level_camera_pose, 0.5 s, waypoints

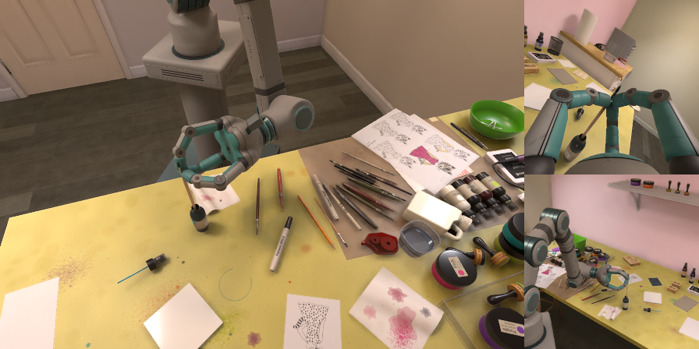R -168 412 351, -79 -2 -61, -61 -3 79, 3, tips 0 -12 161, 9 7 162, -8 6 161. Camera 612, -2 77 64, 100 3 0
R458603338421498439439497579003t500500500i500500500m500500500

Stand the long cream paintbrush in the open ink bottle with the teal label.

R458603338421499439439497579099t500453518i544523517m456524517
